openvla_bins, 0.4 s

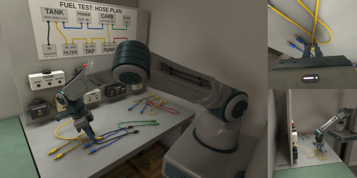R -196 215 734, 32 85 42, -21 -37 90, 14. Camera 509, 4 -93 -37

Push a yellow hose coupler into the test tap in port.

129 134 131 128 128 128 33
